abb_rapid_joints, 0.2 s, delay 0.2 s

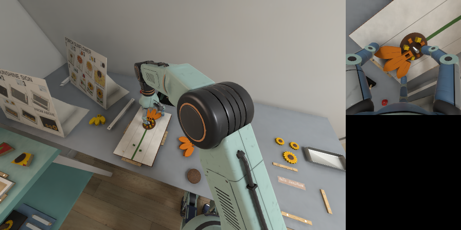R joints -49 40 66 -1 73 -71, 355 461 46, -19 0 -98, -49 86 9, 104, tips 0 -65 146, 44 26 147, -54 33 146. Torso joints 117. Base. Camera 58 233 574, 53 18 -83, 32 -95 0
MoveAbsJ [-48.8,40.2,66.3,-1.0,72.8,-71.1], vmax, fine, tool0;
g_MoveTo 103.7;
Set_thumb [0.0,-65.1,146.4];
Set_index [44.4,25.7,146.6];
Set_middle [-54.0,32.6,146.3];
Set_torso [117.1];
Set_base [0.0,0.0,0.0];

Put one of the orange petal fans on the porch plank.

MoveAbsJ [-48.7,40.5,66.6,-1.0,72.0,-71.2], vmax, fine, tool0;
g_MoveTo 88.9;
Set_thumb [0.0,-58.7,146.9];
Set_index [44.8,25.8,147.0];
Set_middle [-47.9,25.2,146.7];
Set_base [-0.1,0.0,0.0];
